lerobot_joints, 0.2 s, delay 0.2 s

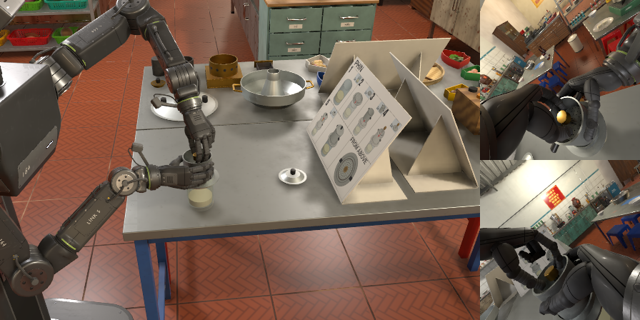R joints 10 -1 -45 114 -24 -42 112, 480 133 141, 41 91 -12, 91 -41 0, 72, tips 13 -4 104, 18 81 105, 4 81 105, -10 81 102, -23 79 90. L joints 127 49 -133 118 99 -33 9, 480 137 160, 0 2 -100, -63 78 2, 28, tips 12 -19 105, 20 -59 105, 5 -59 105, -8 -34 52, -18 -33 47. Torso joints 682. Base. Camera 726 -898 836, -11 83 -55, 99 13 0
{"right_j1.pos": 9.6, "right_j2.pos": -1.0, "right_j3.pos": -45.2, "right_j4.pos": 114.2, "right_j5.pos": -23.7, "right_j6.pos": -41.5, "right_j7.pos": 111.8, "right_grip.pos": 90, "right_thumb_x.pos": 12.7, "right_thumb_y.pos": -3.6, "right_thumb_z.pos": 104.4, "right_index_x.pos": 17.6, "right_index_y.pos": 81.4, "right_index_z.pos": 105.2, "right_middle_x.pos": 3.7, "right_middle_y.pos": 81.4, "right_middle_z.pos": 105.0, "right_ring_x.pos": -10.3, "right_ring_y.pos": 80.9, "right_ring_z.pos": 102.0, "right_little_x.pos": -22.6, "right_little_y.pos": 78.5, "right_little_z.pos": 90.0, "left_j1.pos": 127.5, "left_j2.pos": 49.3, "left_j3.pos": -132.9, "left_j4.pos": 117.8, "left_j5.pos": 99.4, "left_j6.pos": -33.0, "left_j7.pos": 9.4, "left_grip.pos": 34, "left_thumb_x.pos": 12.0, "left_thumb_y.pos": -18.9, "left_thumb_z.pos": 104.6, "left_index_x.pos": 20.2, "left_index_y.pos": -59.2, "left_index_z.pos": 105.2, "left_middle_x.pos": 5.2, "left_middle_y.pos": -59.2, "left_middle_z.pos": 105.0, "left_ring_x.pos": -8.4, "left_ring_y.pos": -33.9, "left_ring_z.pos": 52.2, "left_little_x.pos": -18.4, "left_little_y.pos": -33.3, "left_little_z.pos": 46.7, "t1.pos": 681.9, "forward.pos": 0.0, "left.pos": 0.0, "turn_left.pos": 0.0}

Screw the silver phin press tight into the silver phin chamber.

{"right_j1.pos": 9.5, "right_j2.pos": -1.0, "right_j3.pos": -45.1, "right_j4.pos": 114.0, "right_j5.pos": -23.9, "right_j6.pos": -41.3, "right_j7.pos": 111.9, "right_grip.pos": 71, "right_thumb_x.pos": 9.9, "right_thumb_y.pos": 17.3, "right_thumb_z.pos": 105.4, "right_index_x.pos": 17.7, "right_index_y.pos": 71.5, "right_index_z.pos": 107.2, "right_middle_x.pos": 3.4, "right_middle_y.pos": 75.3, "right_middle_z.pos": 105.1, "right_ring_x.pos": -10.2, "right_ring_y.pos": 77.7, "right_ring_z.pos": 102.3, "right_little_x.pos": -22.6, "right_little_y.pos": 78.3, "right_little_z.pos": 90.1, "left_j1.pos": 122.5, "left_j2.pos": 43.6, "left_j3.pos": -123.6, "left_j4.pos": 126.9, "left_j5.pos": 63.5, "left_j6.pos": -62.8, "left_j7.pos": 88.9, "left_grip.pos": 35, "left_thumb_x.pos": 12.1, "left_thumb_y.pos": -18.5, "left_thumb_z.pos": 104.6, "left_index_x.pos": 20.9, "left_index_y.pos": -60.0, "left_index_z.pos": 104.9, "left_middle_x.pos": 5.1, "left_middle_y.pos": -59.6, "left_middle_z.pos": 105.1, "left_ring_x.pos": -8.3, "left_ring_y.pos": -33.8, "left_ring_z.pos": 55.1, "left_little_x.pos": -18.3, "left_little_y.pos": -33.4, "left_little_z.pos": 47.6, "t1.pos": 682.5, "forward.pos": 0.0, "left.pos": -0.1, "turn_left.pos": 0.0}
